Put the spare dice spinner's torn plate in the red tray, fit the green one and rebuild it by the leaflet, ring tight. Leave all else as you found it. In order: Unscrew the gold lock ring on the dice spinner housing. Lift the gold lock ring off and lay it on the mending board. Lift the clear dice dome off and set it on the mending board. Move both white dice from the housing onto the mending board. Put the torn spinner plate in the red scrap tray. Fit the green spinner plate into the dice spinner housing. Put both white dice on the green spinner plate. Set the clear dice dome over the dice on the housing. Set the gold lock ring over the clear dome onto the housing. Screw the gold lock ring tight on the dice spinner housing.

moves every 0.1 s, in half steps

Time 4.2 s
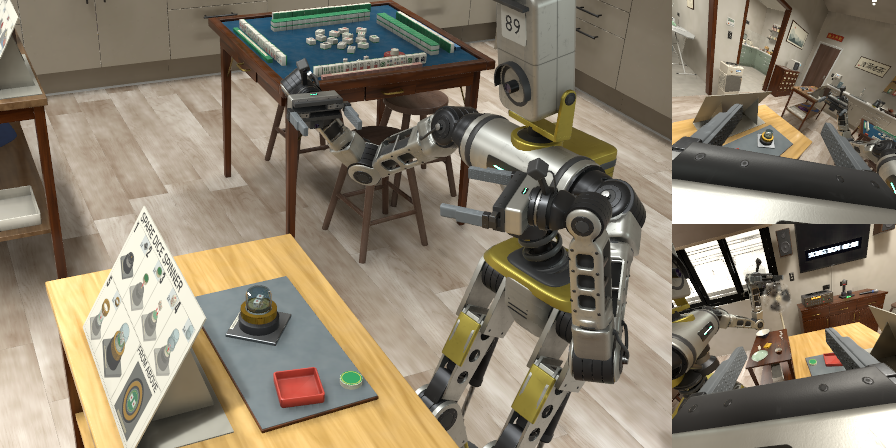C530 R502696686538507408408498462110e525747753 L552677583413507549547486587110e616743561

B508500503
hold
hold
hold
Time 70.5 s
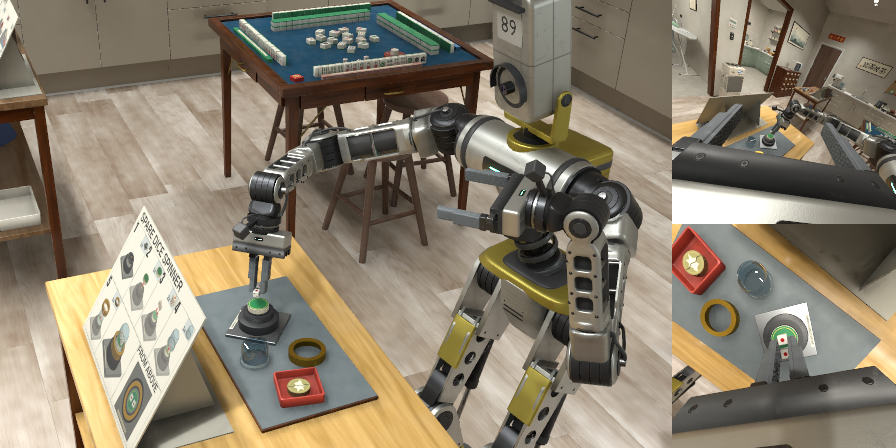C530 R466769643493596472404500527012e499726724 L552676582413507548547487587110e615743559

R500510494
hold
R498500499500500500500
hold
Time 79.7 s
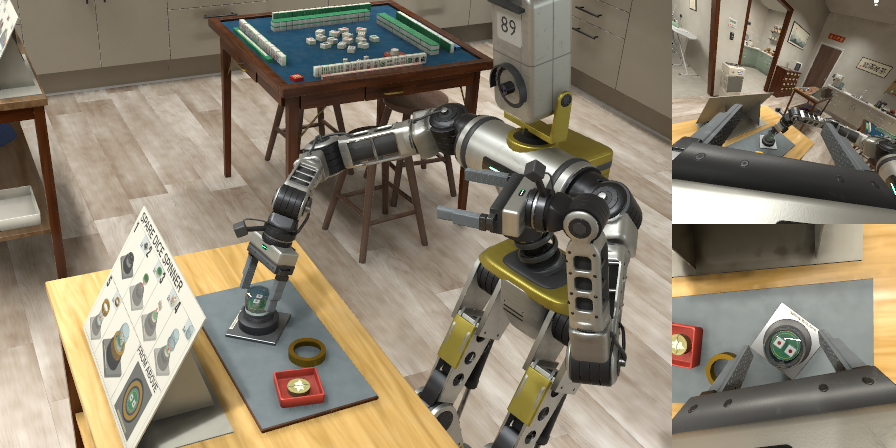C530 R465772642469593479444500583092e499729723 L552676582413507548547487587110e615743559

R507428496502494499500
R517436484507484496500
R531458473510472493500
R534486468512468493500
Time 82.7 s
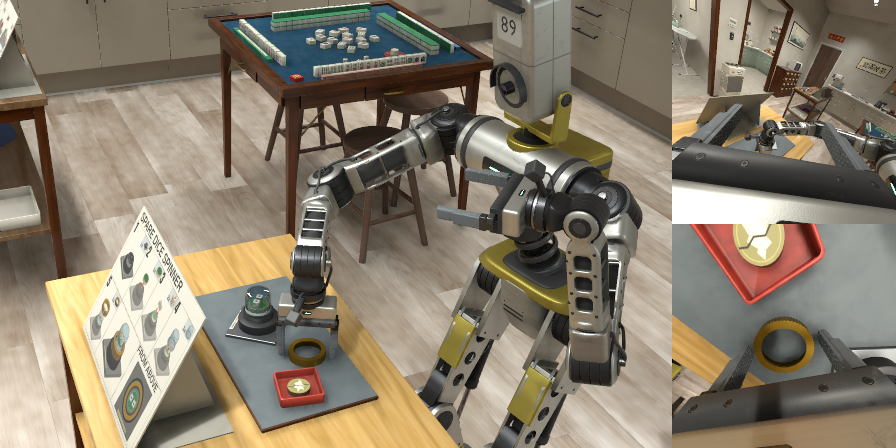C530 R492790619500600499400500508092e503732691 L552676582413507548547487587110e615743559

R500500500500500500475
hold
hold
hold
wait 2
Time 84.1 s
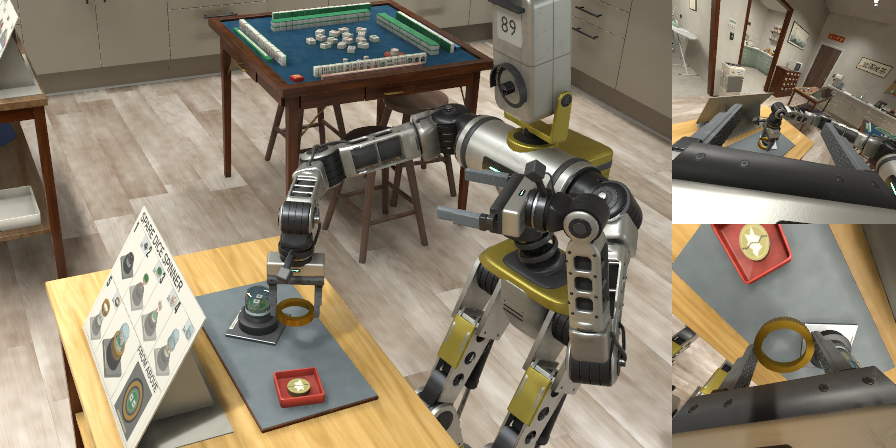C530 R485768626499600500400499498074e498723696 L552676582413507548547487587110e615743559

R446444549501482498500
R443448552501480498500
R441454554500480500500
R444464550499482502500
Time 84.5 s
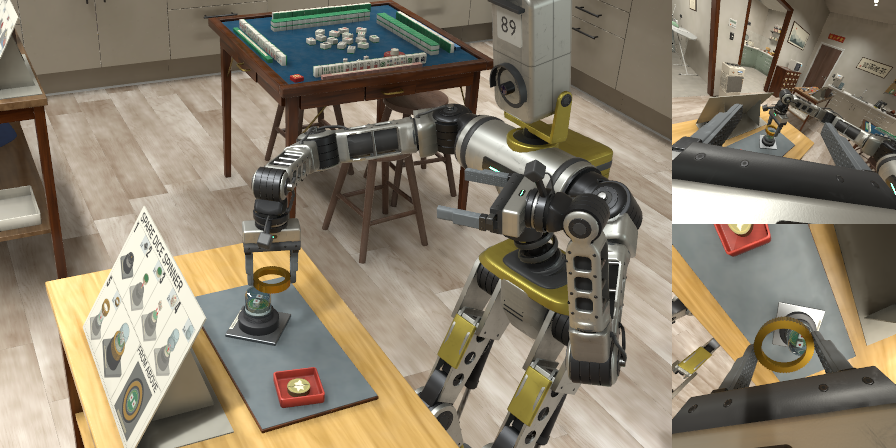C530 R472757638500600499401500484074e495716704 L552676582413507548547487587110e615743559

R455500541502484501500
R466532530502488501500
R480542517
R494530507
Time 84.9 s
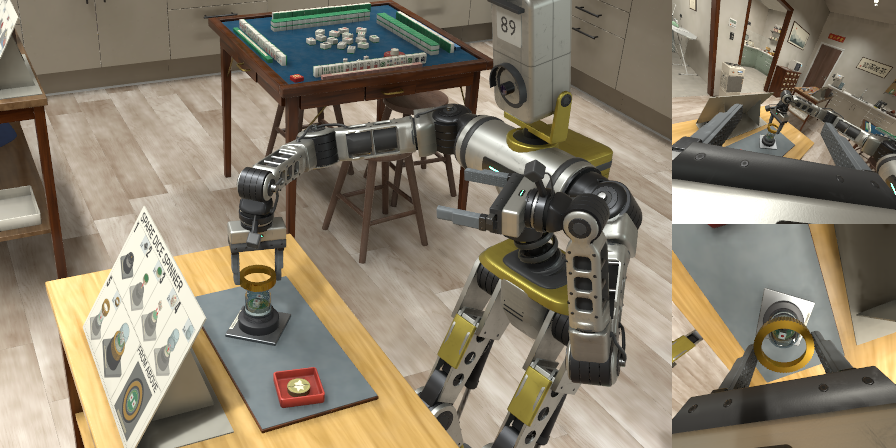C530 R466763643500600500403500477074e495716708 L552677582413507548547486587110e615743559

R500516500
R501504498
hold
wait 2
R501510498
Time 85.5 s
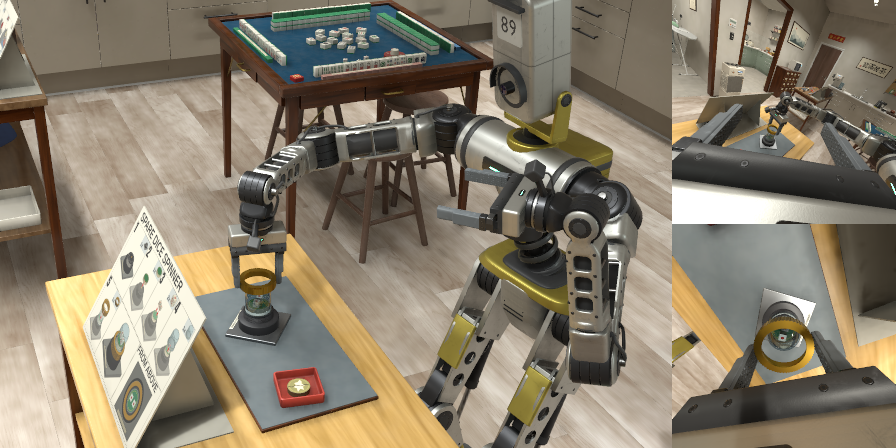C530 R466764643500600500403500477074e495717708 L552676582413507548547487587110e615743559

R501522498
R500534500
R502540501
R500542500498498499500
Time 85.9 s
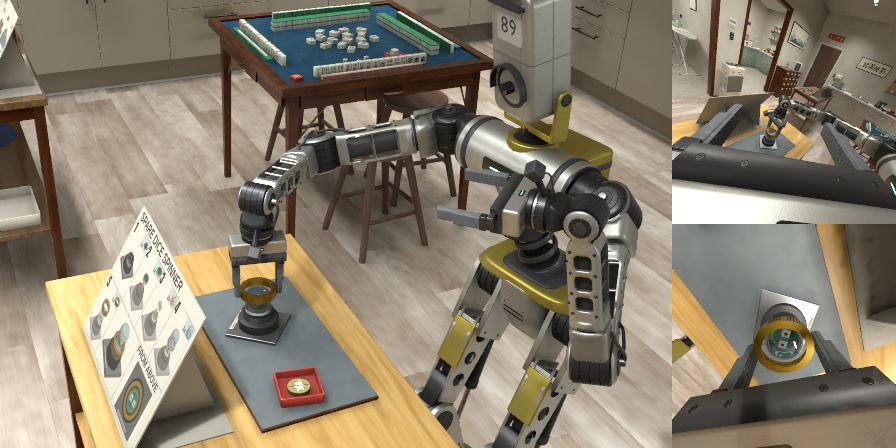C530 R466770643500600500403500477074e496720708 L552676582413507548547487587110e615743559

R500542500
R499536502500500500500
R500530500
R500522500
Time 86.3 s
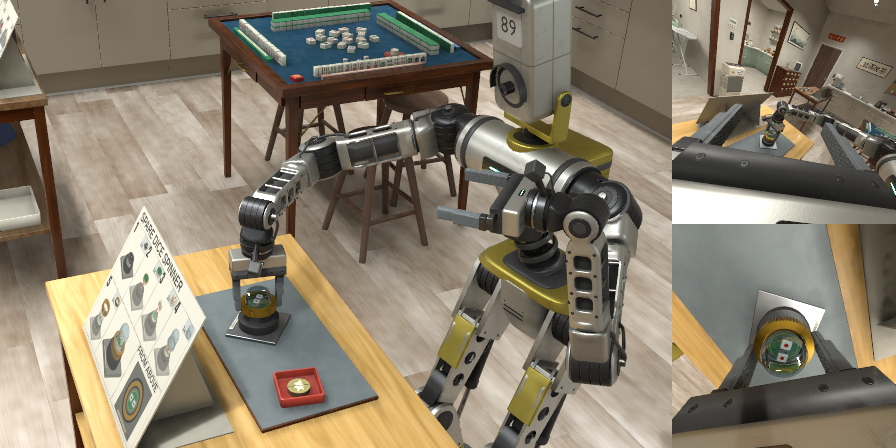C530 R466779643500600500403500476074e497724708 L552676582413507548547487587110e615743559

R500514500
R500506500
hold
hold
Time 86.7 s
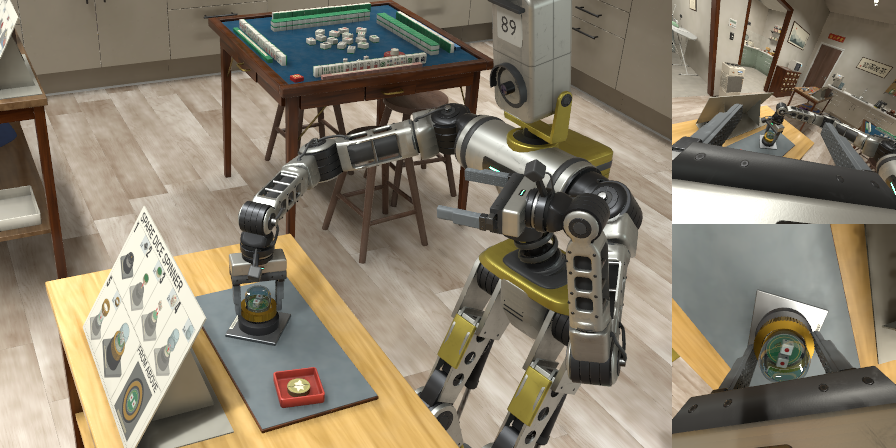C530 R466780643500600500403500476074e497724708 L552676582413507548547487587110e615743559

R500502500500526500500
R500502500500554500500
R500502500500578500500
R500500500500592500500
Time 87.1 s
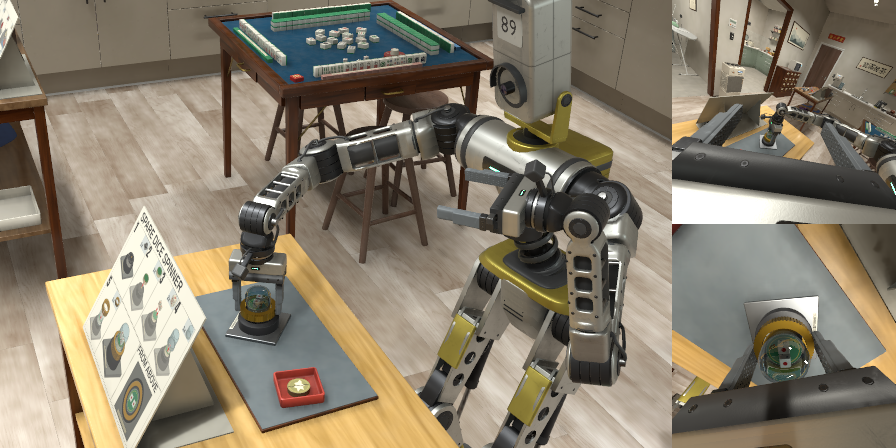C530 R466780643500600500402500521074e497725708 L552676582413507548547487587110e615743559

R500500500501598498500
R500500500501600498500
R500500500501602498500
R500500500499602498500
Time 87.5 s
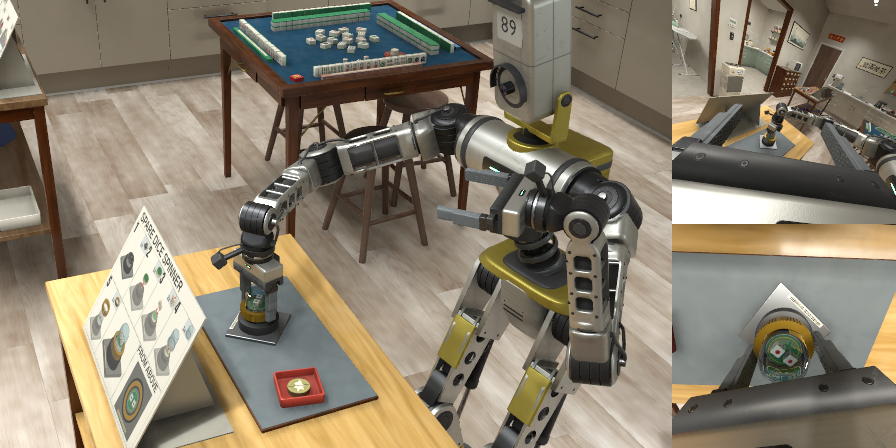C530 R466780643500600500443500582074e498727708 L552677582413507548547487587110e615743559

R500500500499602498500
R500500500499602498500e506516495
R500500500499602498500
R500500500499600498500
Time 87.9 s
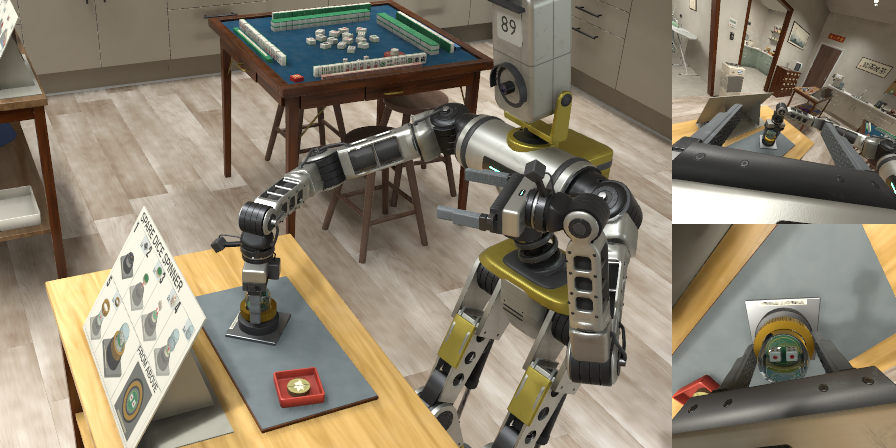C530 R466780643500600500517500599074e499729707 L552676582413507548547487587110e615743559

R500500500499600498500
R500500500498600499500
R500500500498602499500
R500500500498602499500
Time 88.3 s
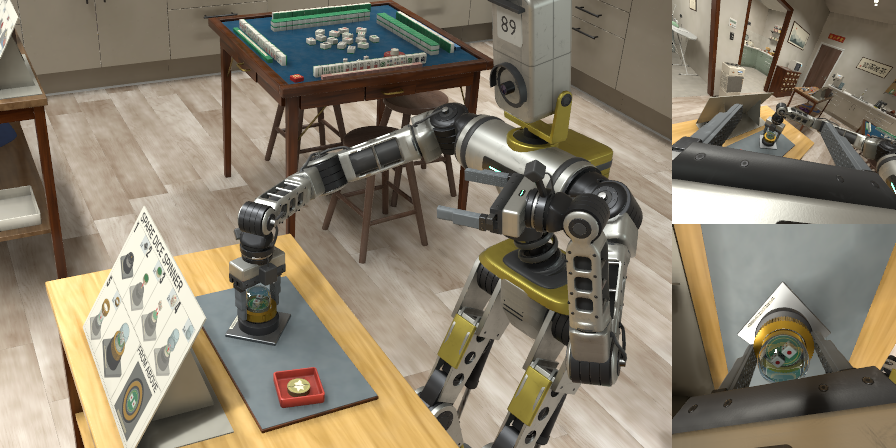C530 R466781643500600500580500560074e500732707 L552676582413507548547487587110e615743559

R500500500498600499500
R500500500498598499500
R500500500500584500500
R500500500500564500500
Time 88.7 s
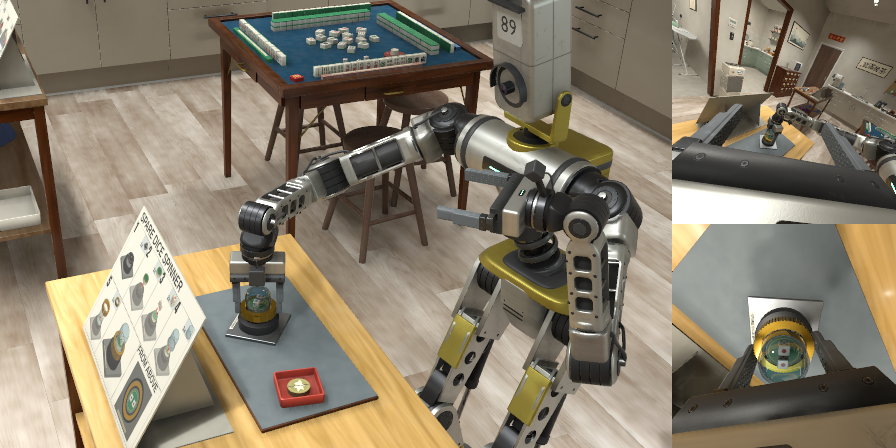C530 R466781643500600499600500497074e501734706 L552676582413507548547487587110e615743559

R500500500500536500500
hold
R500500500500502500500
hold
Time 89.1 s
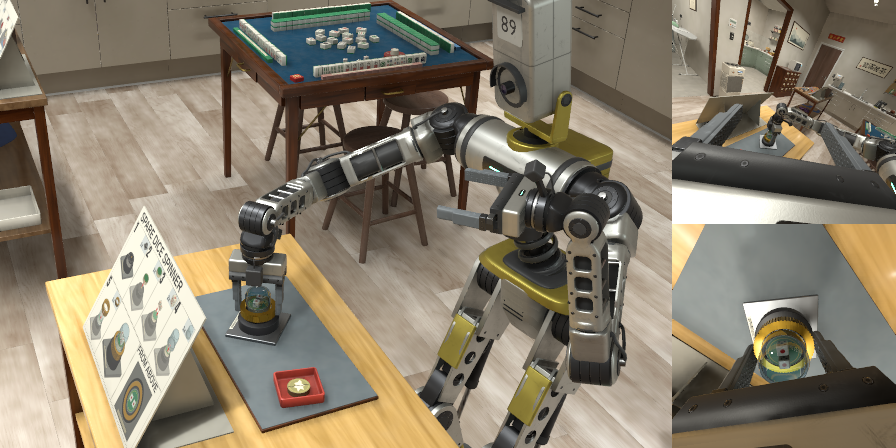C530 R466781643500600499599500487074e501735706 L552676582413507548547487587110e615743559

R500500500500500500511
hold
R500500500500496500500
R500500500500474500500
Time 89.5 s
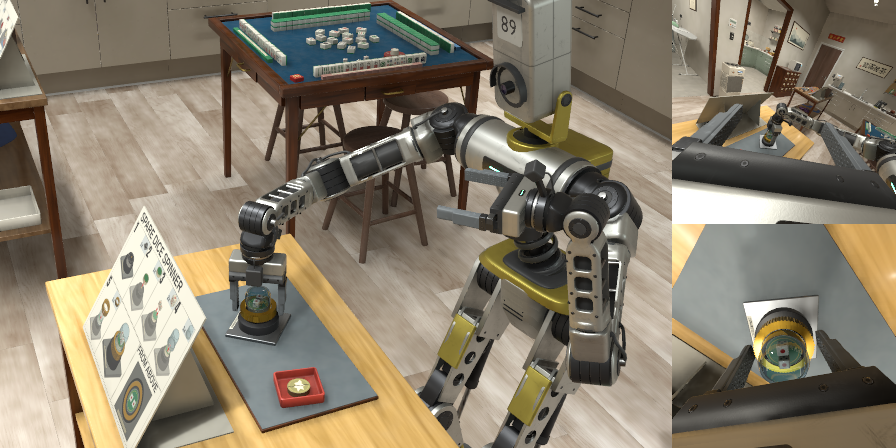C530 R466781643500600499600500490085e501735706 L552676582413507548547487587110e615743559

R500500500500446500500
R500500500500418500500
R498498499499400502500
R498498499499392502500
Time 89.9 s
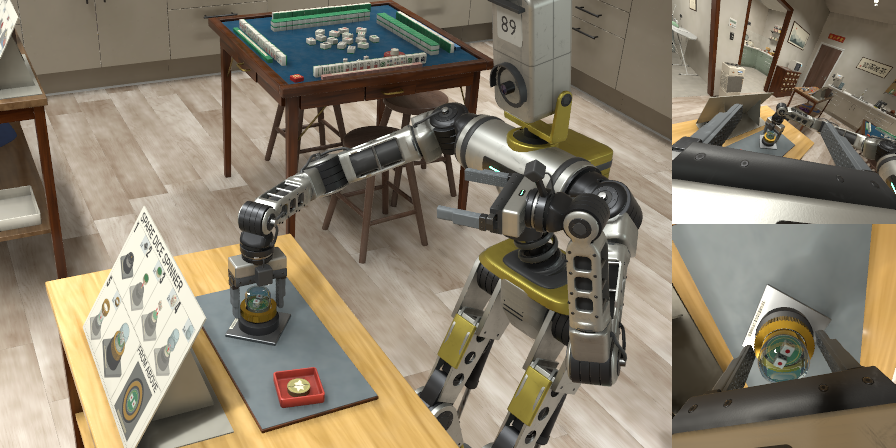C530 R466781643500600499585500552085e500732707 L552676582413507548547487587110e615743559

R500500500500390500500
R500500500500390500500
R500500500499390502500
R500500500499392502500
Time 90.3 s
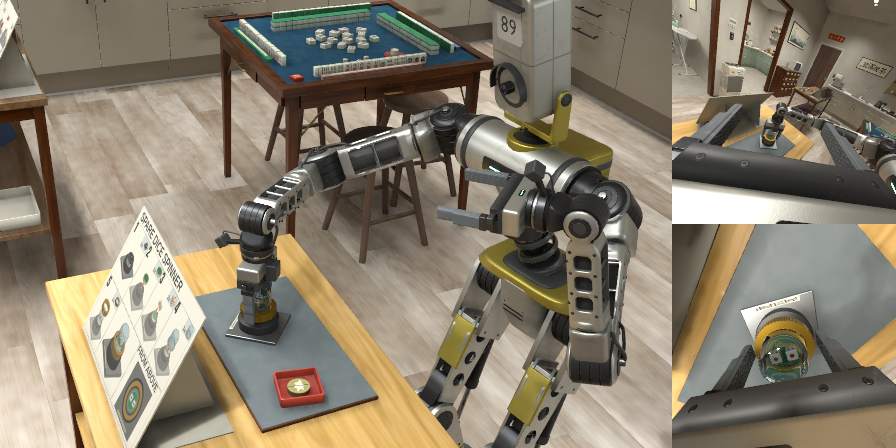C530 R466780643500600500519500598085e499730707 L552676582413507548547487587110e615743559

R500500500500392500500
R500500500500390500500
R500500500499390502500
R502500501499390502500
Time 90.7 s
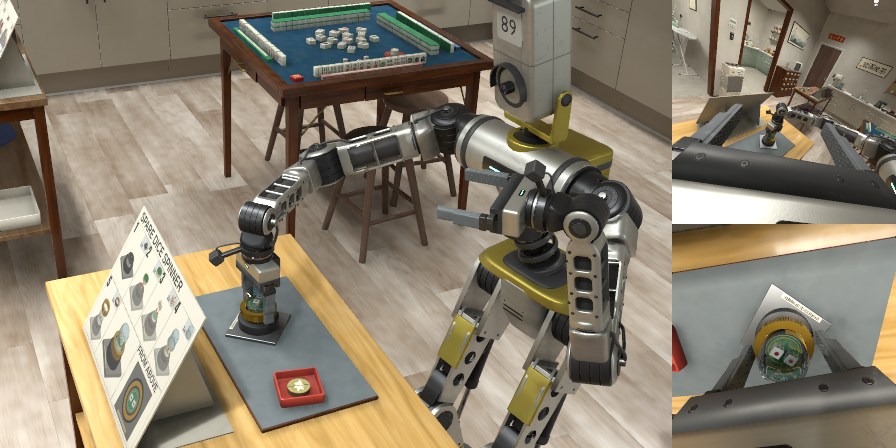C530 R466781643500600500440500580085e498727708 L552676582413507548547487587110e615743559

R500500500500392500500
R501500498500392500500
R500500500500390500500
R500498500499390502500
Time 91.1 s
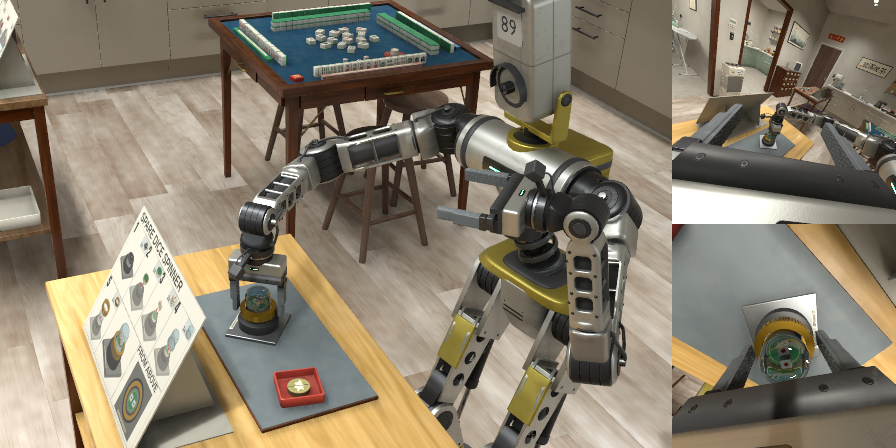C530 R466781643500600500401500510085e497725708 L552676582413507548547487587110e615743559

R500500500499392502500
R500500500500392500500
R500500500500390500500
R500500500500390500500
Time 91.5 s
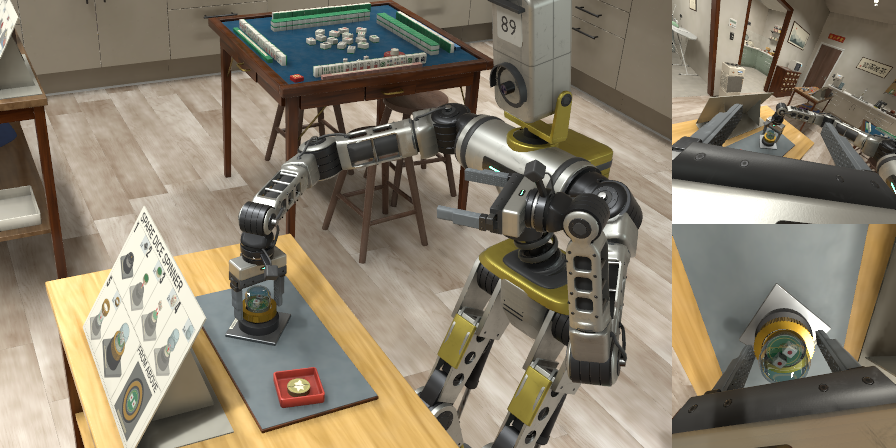C530 R466781643500600500425500434085e497723708 L552676582413507548547487587110e615743559

R500500500500390500500
R498500499500392500500
R500500500500392500500
R500500500500390500500
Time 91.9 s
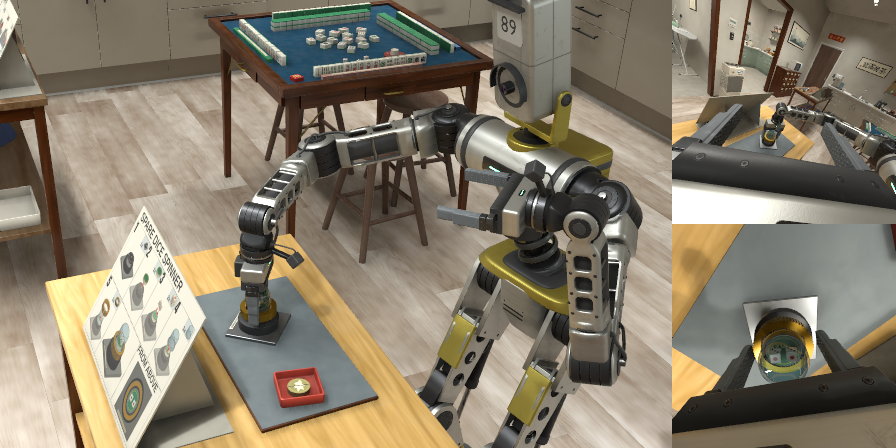C530 R466781643500600500498500400085e496721708 L552676582413507548547487587110e615743559

R500500500499394502500
R500500500499410502500
R500500500500430500500
R500500500500460500500
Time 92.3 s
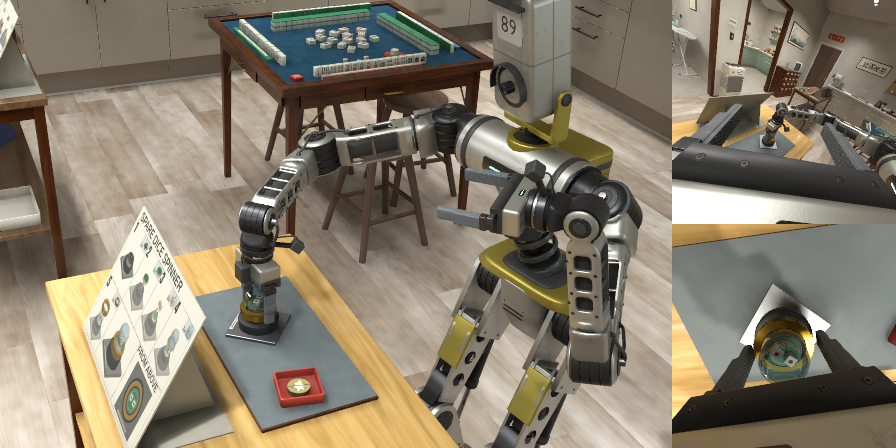C530 R466781643500600500556500417085e496720709 L552676582413507548547487587110e615743559

hold
hold
R500500500500500500482
hold
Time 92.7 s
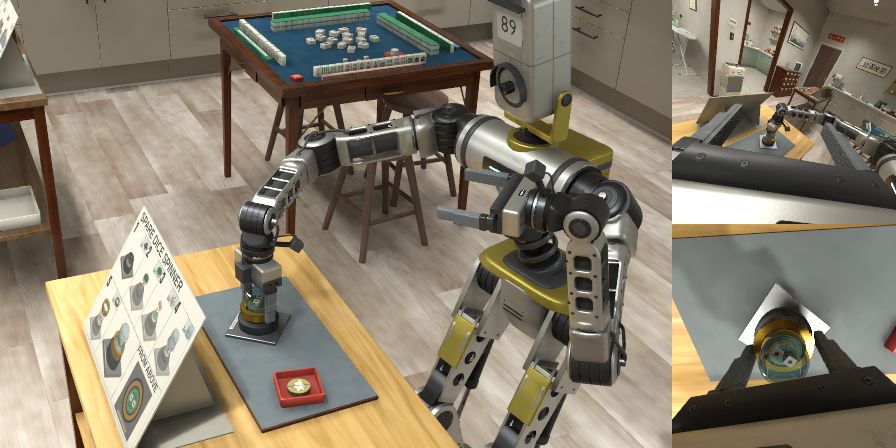C530 R466781643500600500558500418074e496720709 L552676582413507548547487587110e615743559

hold
hold
R500500500500504500500
R500500500500528500500
R500500500501556498500
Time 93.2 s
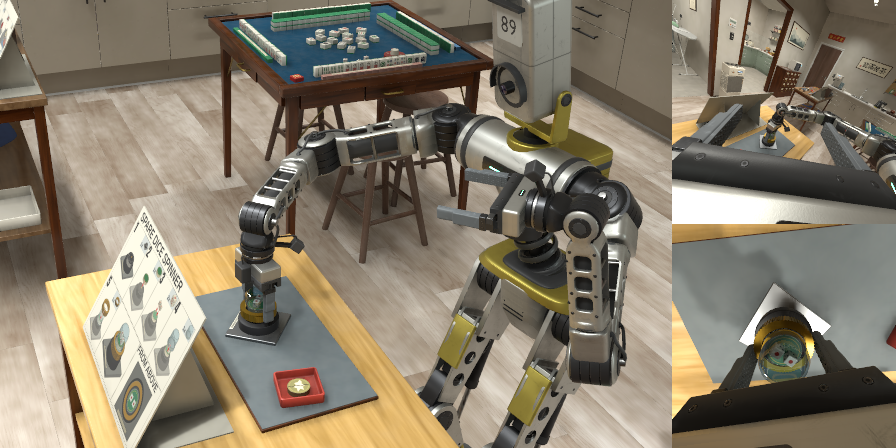C530 R466781643500600500550500414074e496720709 L552676582413507548547487587110e615743559

R500500500501582498500
R500500500500600500500
R500500500500608500500
R501500498501608498500e504514499
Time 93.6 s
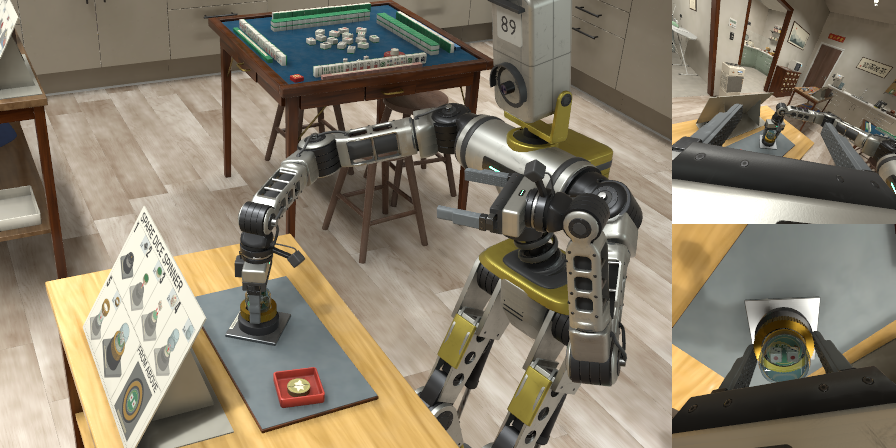C530 R466781643500600500482500402074e496721709 L552676582413507548547487587110e615743559

R501500498501608498500
R501500498501610498500
R501500498501610498500
R501500498501610498500
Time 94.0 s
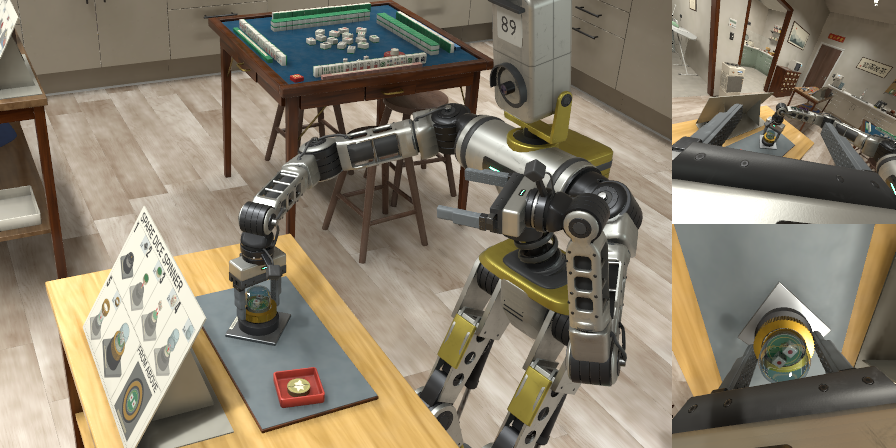C530 R466781643500600500416500446074e497724708 L552676582413507548547487587110e615743559

R501500498501608498500
R501500498499608498500
R501500498499610498500
R501500498499610498500
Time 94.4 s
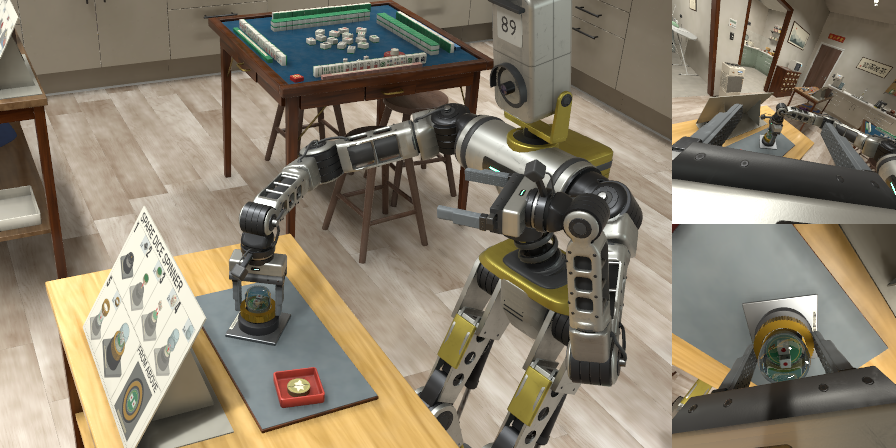C530 R466781643499600500403499525074e497726708 L552676582413507548547487587110e615743559

R499500498499608498500
R499500498499608498500
R499500498499610498500
R499500498498610499500
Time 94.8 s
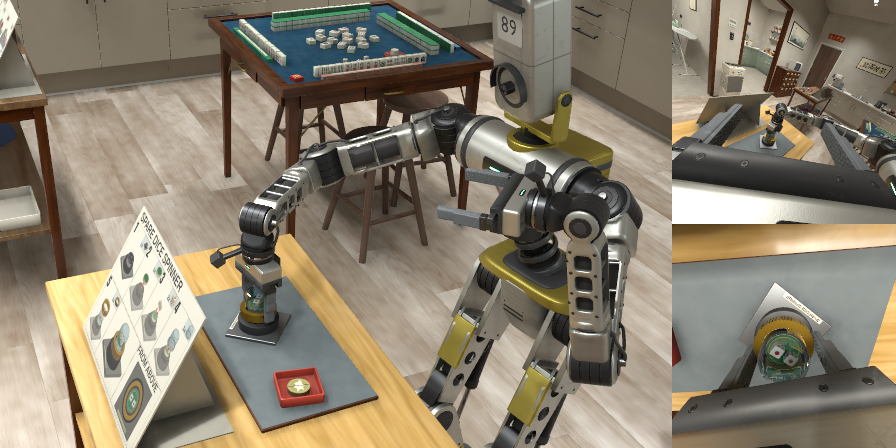C530 R466781643500600501453499588074e498727707 L552676582413507548547487587110e615743559

R498500499498610499500
R498500499498610499500
R498500499498610501500
R498500499498608501500
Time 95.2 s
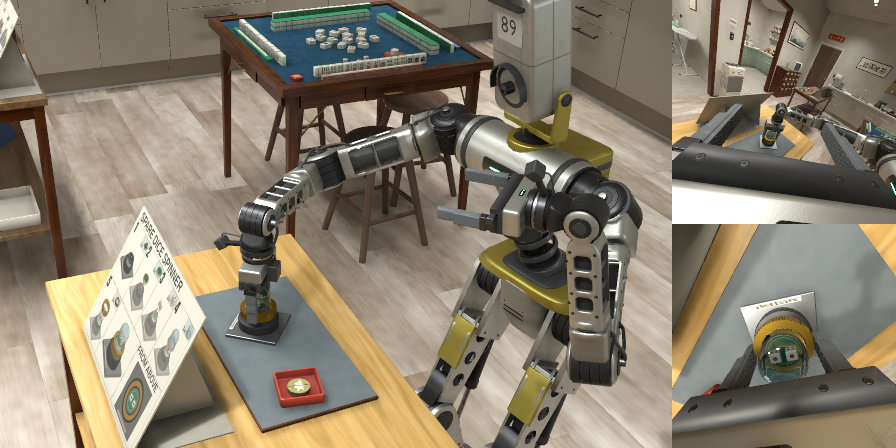C530 R467781643500600501533499594074e499730707 L552676582413507548547487587110e615743559

R498500499498608501500
R498500499498610501500e507520498
R498500499500610500500
R498500499500606500500
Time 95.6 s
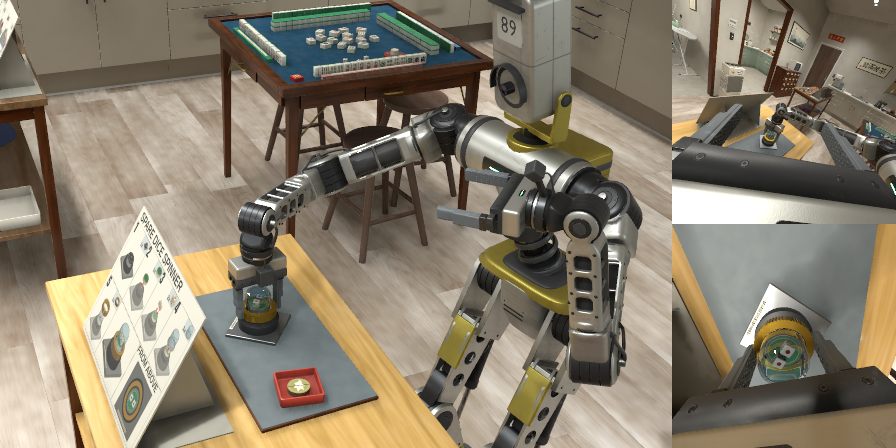C530 R466781643501600500592499540074e500733706 L552676582413507548547487587110e615743559

R500500500500590500500
R499500502500570500500
R500500500500540500500
hold
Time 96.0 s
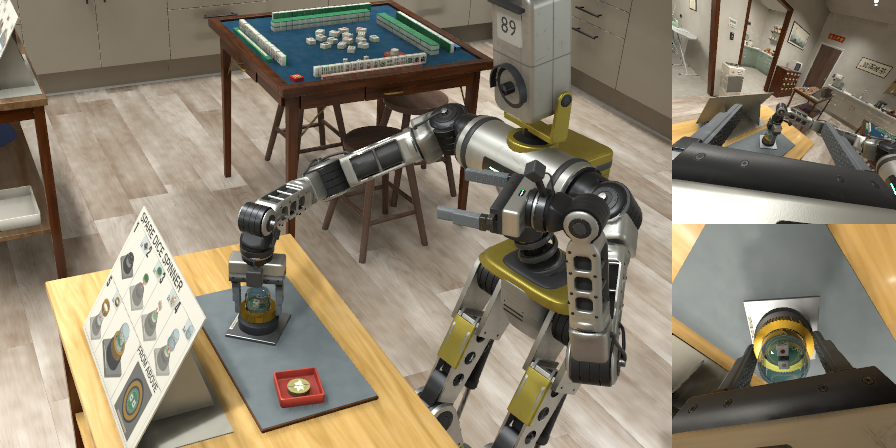C530 R466781643500600500599500489074e501735706 L552676582413507548547487587110e615743559

hold
R500500500500500500511
hold
R500500500500496500500
